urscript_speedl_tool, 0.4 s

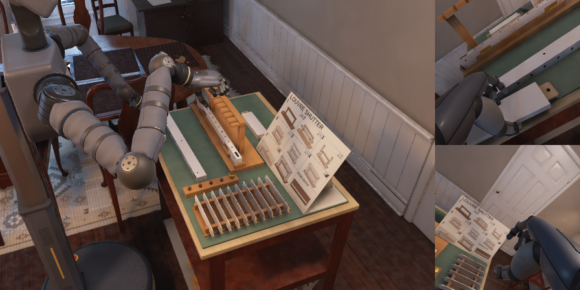R -11 700 1104, 32 94 12, 88 -34 34, 36, tips 15 11 124, 15 82 125, 7 43 75, -10 40 66, -21 40 59. L -296 1148 1570, 10 98 -14, -95 5 -32, 40, tips 15 -9 124, 15 -84 125, 6 -44 74, -10 -41 66, -21 -39 59. Base. Camera 1191, -1 63 78, 100 1 0

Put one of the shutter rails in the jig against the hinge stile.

speedl(in_tool([0.000, 0.000, 0.000, 0.00, 0.00, 0.00]), a=5) # right
rq_move(158) # right
set_thumb([0.000, 0.000, 0.000]) # right
set_index([0.000, 0.000, 0.000]) # right
set_middle([0.000, 0.000, 0.000]) # right
set_ring([0.000, 0.000, 0.000]) # right
set_little([0.000, 0.000, 0.000]) # right
speedl(in_tool([-0.006, 0.003, 0.030, 0.00, 0.00, 0.00]), a=5) # left
rq_move(151) # left
set_thumb([0.000, 0.000, 0.000]) # left
set_index([0.000, 0.000, 0.000]) # left
set_middle([0.000, 0.000, 0.000]) # left
set_ring([0.000, 0.000, 0.000]) # left
set_little([0.000, 0.000, 0.000]) # left
set_base([0.000, 0.000, 0.000])
